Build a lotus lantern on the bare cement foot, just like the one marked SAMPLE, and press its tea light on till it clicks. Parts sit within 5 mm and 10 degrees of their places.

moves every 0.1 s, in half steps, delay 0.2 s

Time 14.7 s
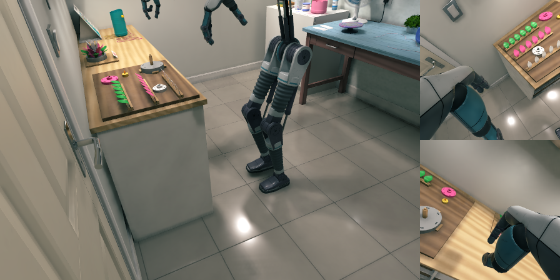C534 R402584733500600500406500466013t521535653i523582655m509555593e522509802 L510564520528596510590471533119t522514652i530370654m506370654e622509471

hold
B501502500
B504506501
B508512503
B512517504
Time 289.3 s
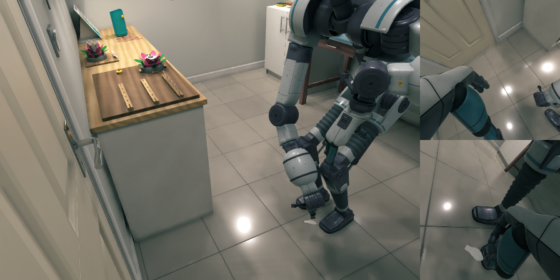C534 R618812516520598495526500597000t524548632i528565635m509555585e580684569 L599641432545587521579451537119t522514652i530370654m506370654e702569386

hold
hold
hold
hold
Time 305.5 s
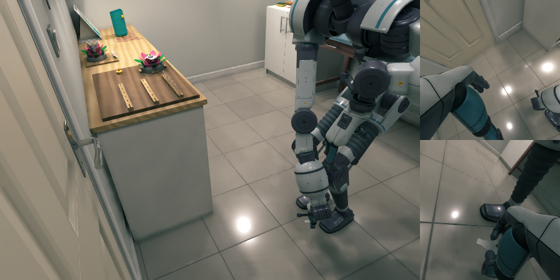C534 R618827516508600502521496598014t524534633i526582635m509554593e597678540 L599641432545587521579451537119t522514652i530370654m506370654e702569386

hold
hold
hold
hold
hold
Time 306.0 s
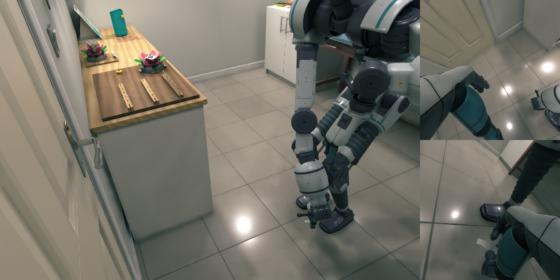C534 R618827516508600502521496598014t524534633i526582635m509554593e597678540 L599641432545587521579451537119t522514652i530370654m506370654e702569386

hold
hold
hold
hold
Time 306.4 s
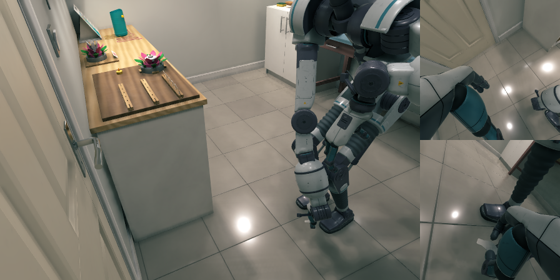C534 R618827516508600502521496598014t524534633i526582635m509554593e597678540 L599641432545587521579451537119t522514652i530370654m506370654e702569386

hold
hold
hold
hold
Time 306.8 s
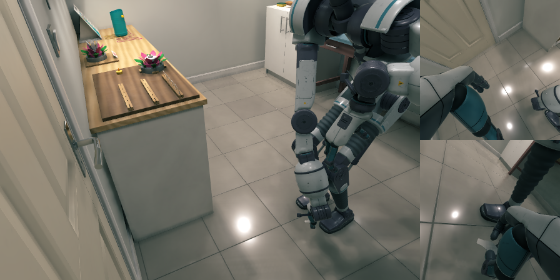C534 R618827516508600502521496598014t524534633i526582635m509554593e597678540 L599641432545587521579451537119t522514652i530370654m506370654e702569386

hold
hold
hold
hold
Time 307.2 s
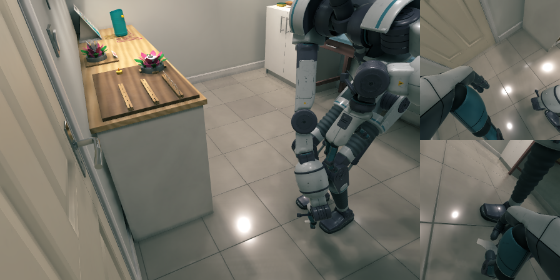C534 R618827516508600502521496598014t524534633i526582635m509554593e597678540 L599641432545587521579451537119t522514652i530370654m506370654e702569386

hold
hold
hold
hold
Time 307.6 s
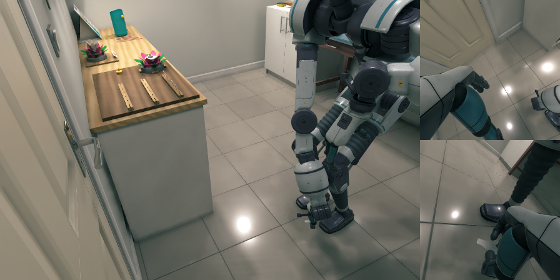C534 R618827516508600502521496598014t524534633i526582635m509554593e597678540 L599641432545587521579451537119t522514652i530370654m506370654e702569386

hold
hold
hold
hold
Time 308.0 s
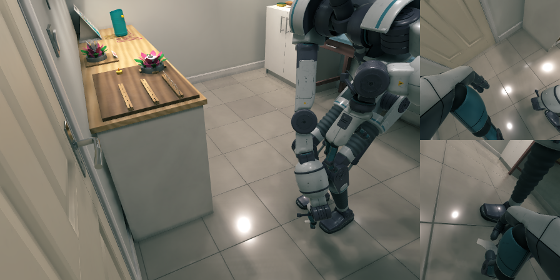C534 R618827516508600502521496598014t524534633i526582635m509554593e597678540 L599641432545587521579451537119t522514652i530370654m506370654e702569386

hold
hold
hold
hold
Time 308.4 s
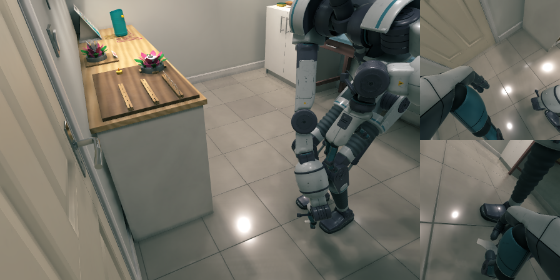C534 R618827516508600502521496598014t524534633i526582635m509554593e597678540 L599641432545587521579451537119t522514652i530370654m506370654e702569386

hold
hold
hold
hold
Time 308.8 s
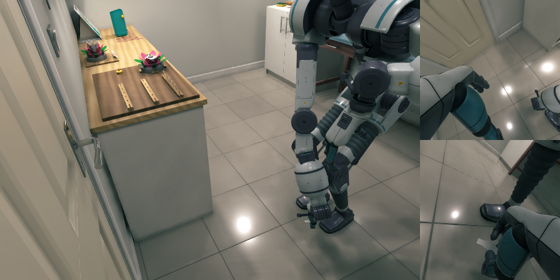C534 R618827516508600502521496598014t524534633i526582635m509554593e597678540 L599641432545587521579451537119t522514652i530370654m506370654e702569386

hold
hold
hold
hold
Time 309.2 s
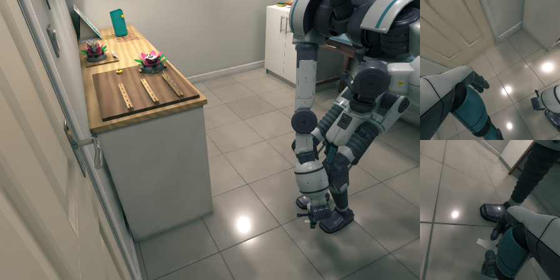C534 R618827516508600502521496598014t524534633i526582635m509554593e597678540 L599641432545587521579451537119t522514652i530370654m506370654e702569386

hold
hold
hold
hold
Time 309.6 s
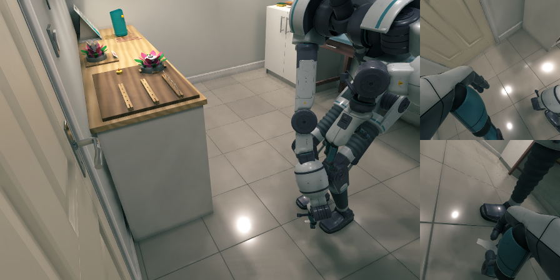C534 R618827516508600502521496598014t524534633i526582635m509554593e597678540 L599641432545587521579451537119t522514652i530370654m506370654e702569386

hold
hold
hold
hold
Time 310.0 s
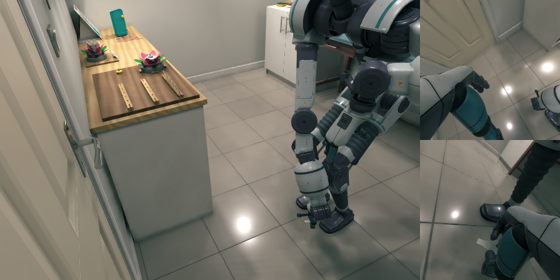C534 R618827516508600502521496598014t524534633i526582635m509554593e597678540 L599641432545587521579451537119t522514652i530370654m506370654e702569386

hold
hold
hold
hold
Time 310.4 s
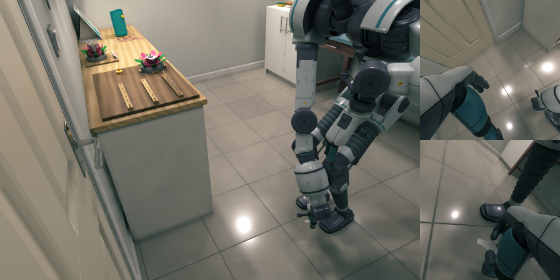C534 R618827516508600502521496598014t524534633i526582635m509554593e597678540 L599641432545587521579451537119t522514652i530370654m506370654e702569386

hold
Rt500502500i500498500
Rt500505500i500495500
hold
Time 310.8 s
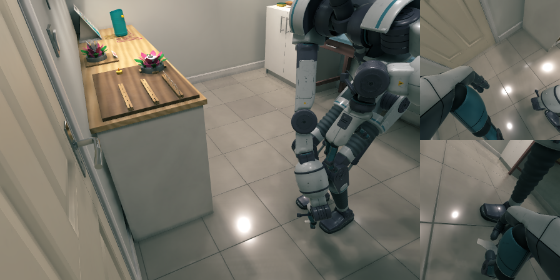C534 R618827516508600502521496598014t524534633i526582635m509554593e597678540 L599641432545587521579451537119t522514652i530370654m506370654e702569386

Ri500495500
Ri500495500
Rt500497499i500499499
Rt501499498i501498498m500500497
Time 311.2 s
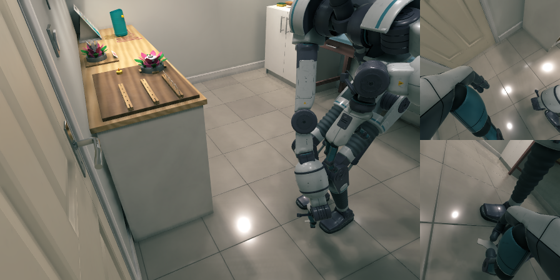C534 R618827516508600502521496598007t524539634i526578636m509554593e597678540 L599641432545587521579451537119t522514652i530370654m506370654e702569386

Rt501501498m500499496
Rt500503499i500497499m500499496
Rt500502500m500500496
Rt500501502i500499502m500501504
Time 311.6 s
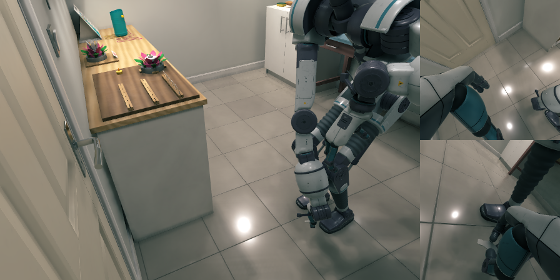C534 R618827516508600502521496598006t525538632i527576634m509553590e597678540 L599641432545587521579451537119t522514652i530370654m506370654e702569386

Rt500503502i500497502
Rt499504501i500497501
Rt499499500i500496501
R496502500i501496501
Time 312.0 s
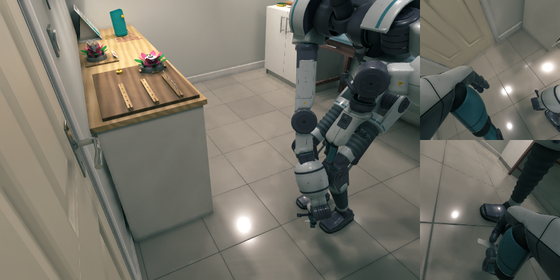C534 R618827516508600502521496598003t524540634i527573635m509554593e597677540 L599641432545587521579451537119t522514652i530370654m506370654e702569386

R491502500500502500500i500496501
R483502498501504498500i500496501
R479502498501506498500t501504499i500500499m500500499
R477502497500508500500t501507499i500499499m500500496
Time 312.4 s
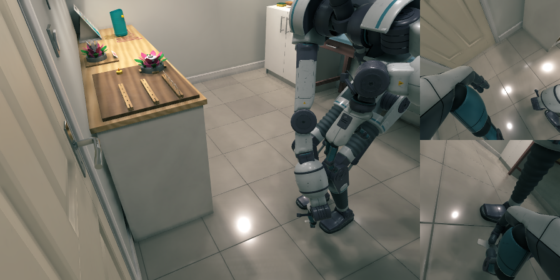C534 R617827516508600502522496597001t523539633i528567635m509554593e597677540 L599641432545587521579451537119t522514652i530370654m506370654e702569386

R480502499500506500500t501507499i500499499m500499496
R489500499m500500496
Rt500501501i500500502m500500503
Rt500503501i500500502
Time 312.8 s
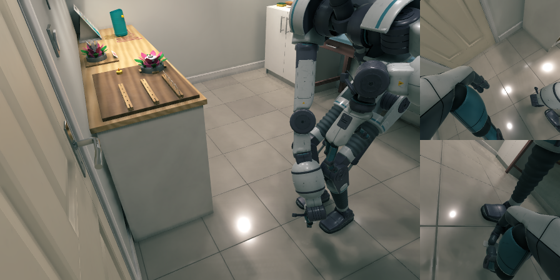C534 R613827515508600502526496596000t525545632i528565634m509554590e596677540 L599641432545587521579451537119t522514652i530370654m506370654e702569386

R500500500t500504501
Rt500505500i500499500
Rt500501499i500498499
Rt500501498i500497498m500500497
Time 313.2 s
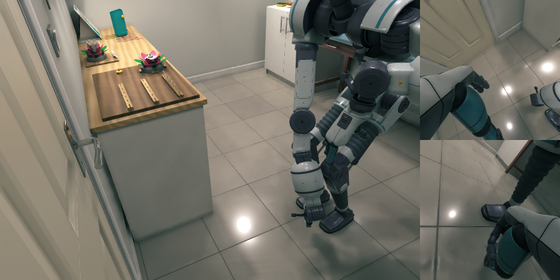C534 R613827515508600502526496596000t525548634i528566636m509554593e596677540 L599641432545587521579451537119t522514652i530370654m506370654e702569386

Rm500500496
Rt500502499m500499496
Rm500500496
hold
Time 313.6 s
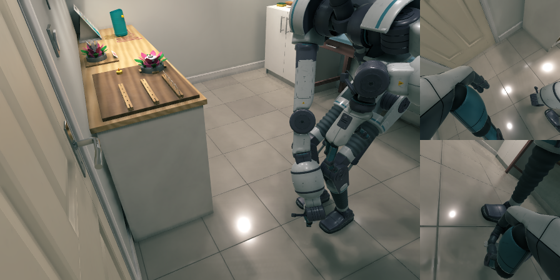C534 R613827515508600502526496596000t524548633i528565635m509554590e596677540 L599641432545587521579451537119t522514652i530370654m506370654e702569386

Rm500501498
hold
R500498500t500501499i500499499
R500490500t500496500i499505500m500500502
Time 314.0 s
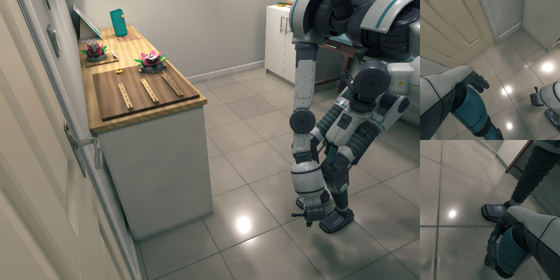C534 R613827515508600502526496596000t524548633i528565635m509554586e596677540 L599641432545587521579451537119t522514652i530370654m506370654e702569386

R504482502t500490502i498513500m500500503
R513478502t500488501i498515500e452504525
R521478502500498500500m500500503e469506527
R521484502500492500500m500500504e489506517
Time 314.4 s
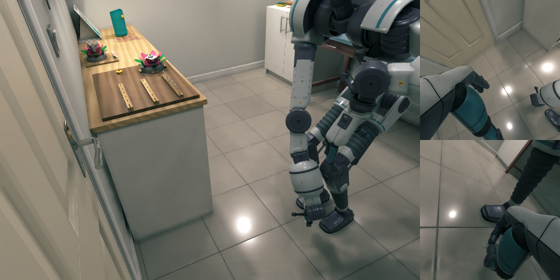C534 R614825515508600502526496597002t524542634i527574635m509554588e587677542 L599641432545587521579451537119t522514652i530370654m506370654e702569386

R517490502500490500500e502504505
R512496499500494500500e506502501
hold
hold
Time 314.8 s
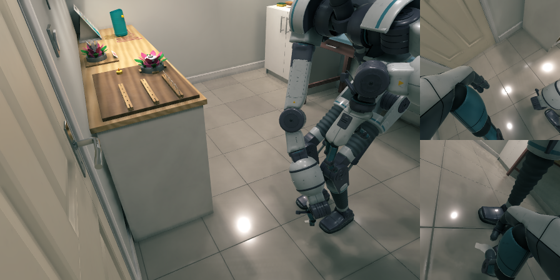C534 R618822516508600503521496598012t524536634i526581635m509554592e586678545 L599641432545587521579451537119t522514652i530370654m506370654e702569386

hold
hold
hold
hold
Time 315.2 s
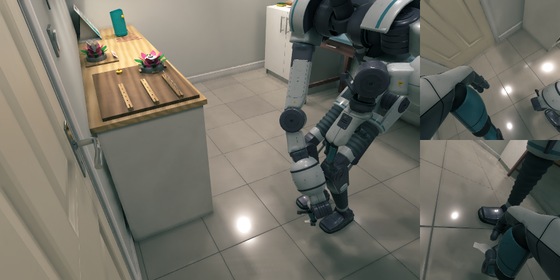C534 R618822516508600503521496598012t524536634i526581635m509554593e586678545 L599641432545587521579451537119t522514652i530370654m506370654e702569386

hold
hold
hold
hold
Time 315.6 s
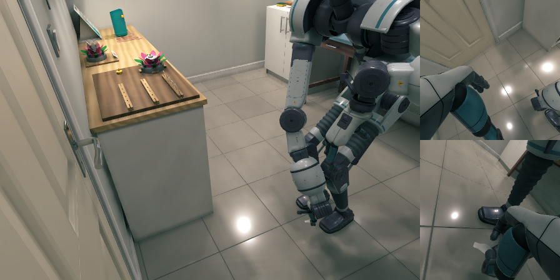C534 R618822516508600503521496598012t524536634i526581635m509554593e586678545 L599641432545587521579451537119t522514652i530370654m506370654e702569386

hold
hold
hold
hold
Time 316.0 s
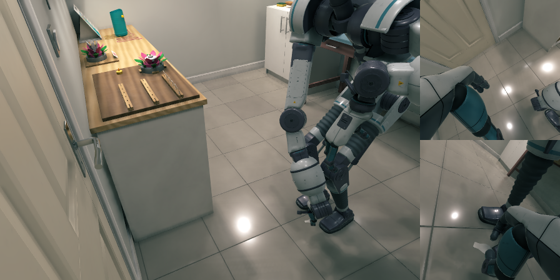C534 R618822516508600503521496598012t524536634i526581635m509554593e586678545 L599641432545587521579451537119t522514652i530370654m506370654e702569386

hold
hold
hold
hold
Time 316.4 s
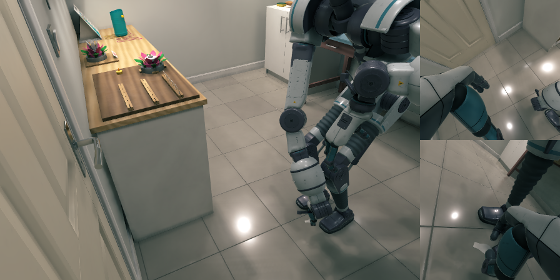C534 R618822516508600503521496598012t524536634i526581635m509554593e586678545 L599641432545587521579451537119t522514652i530370654m506370654e702569386

Re496494489
Re493492483
R498502499
R499506502498496499500
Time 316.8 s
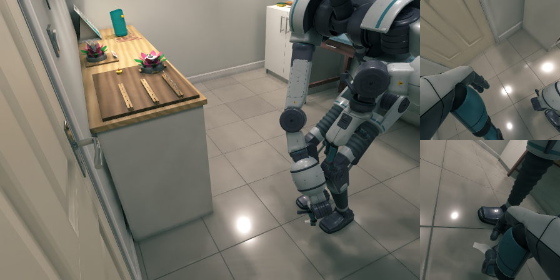C534 R618822516507600503521496598012t524536634i526581635m509554593e585677543 L599641432545587521579451537119t522514652i530370654m506370654e702569386

R500512500498494499500
R500518500498494499500
R501518498497494496500
R502514501e529506505
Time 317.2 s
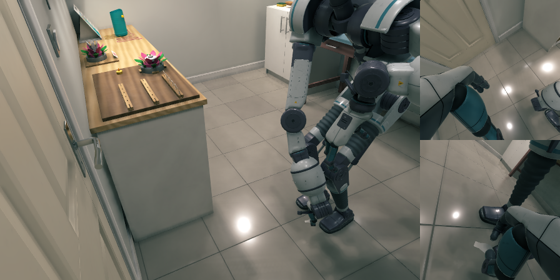C534 R618823516508600502518497598012t524536634i526581635m509554593e589677542 L599641432545587521579451537119t522514652i530370654m506370654e702569386

R500510500e524506505
R501510503e521504499
R500508500e515500492
Re511498492
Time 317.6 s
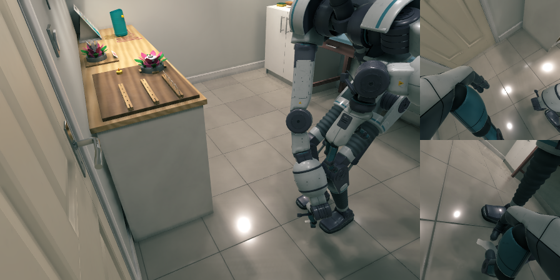C534 R618826516510600501516497599012t524536634i526581635m509554593e594678542 L599641432545587521579451537119t522514652i530370654m506370654e702569386

R501502498
hold
hold
hold
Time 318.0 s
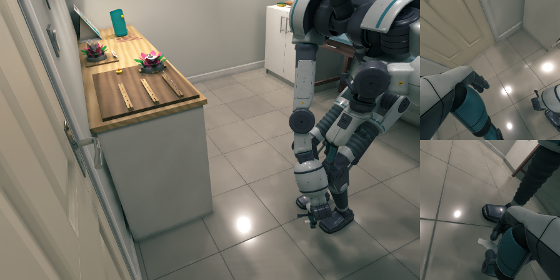C534 R618827515509600501516498599012t524536634i526581635m509554593e596678541 L599641432545587521579451537119t522514652i530370654m506370654e702569386

hold
Rt500504499i500498500
Rt500506499i501495500
Rt500505500
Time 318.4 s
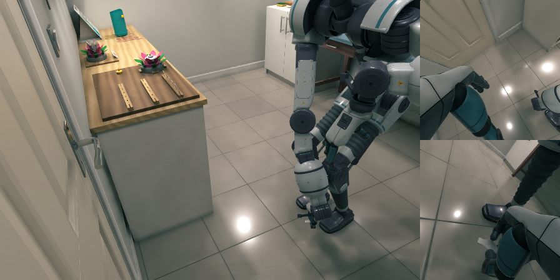C534 R618827515509600501516498599012t524536634i526581635m509554593e596678541 L599641432545587521579451537119t522514652i530370654m506370654e702569386

Rt500499500i500498500
Rt500500499i500498499m500500499
Rt500501498i500497498m500500496
hold
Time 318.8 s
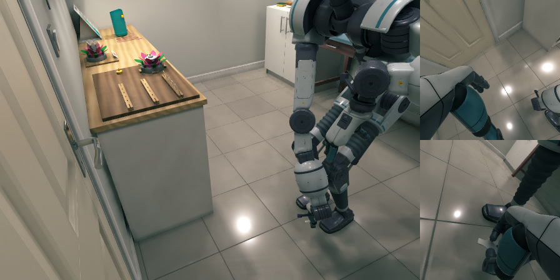C534 R618827516509600501516498599008t524538633i526578636m509554592e596678541 L599641432545587521579451537119t522514652i530370654m506370654e702569386

Rt501503499i501497499m500500496
Ri500498500m500500496
Rt500500501i500500501m499500505
Rt500503501i500497501
